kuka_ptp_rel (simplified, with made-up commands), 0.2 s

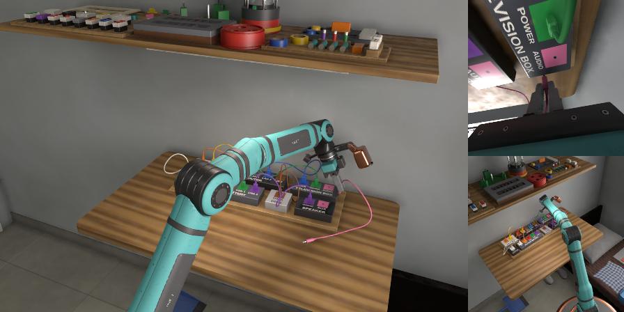R joints 6 29 69 -26 73 74, 965 -191 76, 12 -44 -89, 96 27 0, 11. Base. Camera -248 -594 864, 71 52 -48, 59 -81 1

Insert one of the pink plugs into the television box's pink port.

PTP_REL {A1 0.28, A2 0.10, A3 -0.96, A4 0.15, A5 0.65, A6 -0.65}
GRIP(8.8)
